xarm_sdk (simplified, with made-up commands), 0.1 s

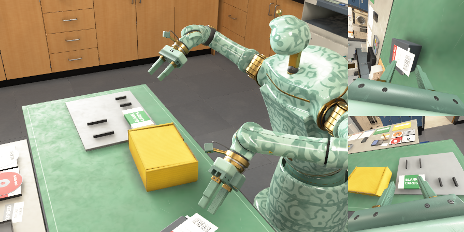R 632 -284 964, 80 17 -58, 21 -98 0, 60. L 734 358 870, 70 28 -65, -61 -23 -76, 50. Base. Camera 1117 1030 1582, -34 -80 -50, -92 39 0
right.set_servo_cartesian([631.9, -283.8, 964.3, -179.8, -54.7, 11.7])
right.set_gripper_position(460)
left.set_servo_cartesian([733.9, 358.4, 870.3, -130.7, 0.4, -68.7])
left.set_gripper_position(390)
base.move(0.0, 0.0, 0.0)

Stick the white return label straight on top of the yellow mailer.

right.set_servo_cartesian([632.0, -283.9, 964.3, -179.8, -54.7, 11.7])
left.set_servo_cartesian([737.0, 361.6, 865.5, -130.4, 0.1, -68.2])
base.move(0.1, -0.1, 0.0)
